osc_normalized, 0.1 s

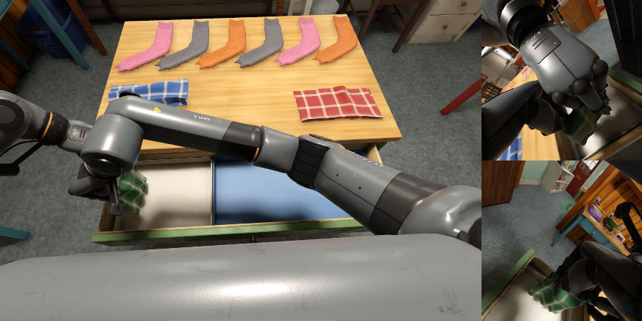R 296 286 166, 6 0 -100, 1 100 0, 0, tips 16 37 125, 24 51 125, 6 51 126, -14 42 56. L 375 282 166, 7 0 -100, 1 100 1, 0, tips 15 -37 124, 23 -45 123, 6 -49 124, -14 -43 56. Base. Head -3 63. Camera 113 -3 659, 45 -3 -89, -6 -100 0

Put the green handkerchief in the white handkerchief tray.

[-0.005, -0.001, -0.035, 0.000, 0.000, 0.000, 1.00, 0.000, 0.000, 0.000, 0.000, 0.000, 0.000, 0.000, 0.000, 0.000, 0.000, 0.000, 0.000, 0.001, 0.001, -0.038, 0.000, 0.000, 0.000, 1.00, 0.000, 0.000, 0.000, 0.000, 0.000, 0.000, 0.000, 0.000, 0.000, 0.000, 0.000, 0.000, 0.000, 0.000, 0.000, 0.000, 0.000]
